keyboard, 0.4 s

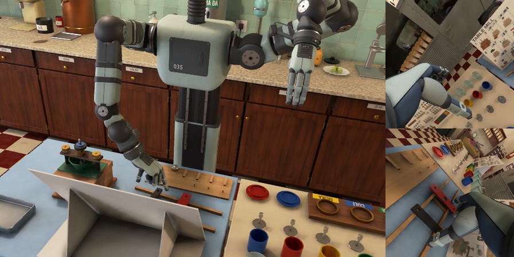R -88 693 825, 0 100 1, 94 0 -35, 60, tips 13 -10 103, 13 89 104, 5 37 63, -8 34 55. L 262 331 762, 0 100 0, 25 0 97, 81, tips 13 10 103, 18 -89 104, 3 -89 105, -11 -90 102. Base. Camera 776, 3 51 86, 100 -6 0

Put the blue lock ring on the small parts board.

R> a2 r6 e1 x3 thumb 0 5 1 index -1 -2 0
